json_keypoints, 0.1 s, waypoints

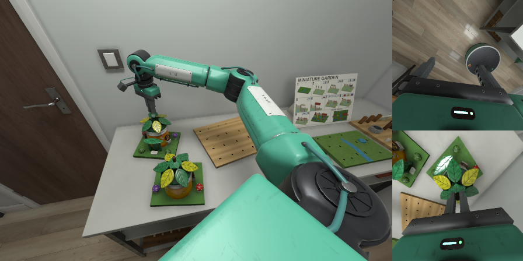R 685 -232 218, 0 0 -100, 96 29 0, 11. L 359 503 314, 0 0 -100, 0 -100 0, 110. Base. Head -38 42. Camera 120 -50 596, 58 -46 -67, -61 -79 0
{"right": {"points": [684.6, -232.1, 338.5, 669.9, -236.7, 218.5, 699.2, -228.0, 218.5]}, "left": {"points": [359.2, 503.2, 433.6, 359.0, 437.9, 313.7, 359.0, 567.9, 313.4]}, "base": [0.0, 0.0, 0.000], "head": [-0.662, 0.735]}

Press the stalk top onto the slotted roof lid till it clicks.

{"right": {"points": [684.9, -231.8, 327.6, 675.3, -234.9, 207.6, 694.4, -229.2, 207.6]}, "left": {"points": [359.3, 503.4, 433.4, 359.2, 438.2, 313.5, 359.2, 568.2, 313.3]}, "base": [-0.2, -0.2, 0.000], "head": [-0.657, 0.736]}
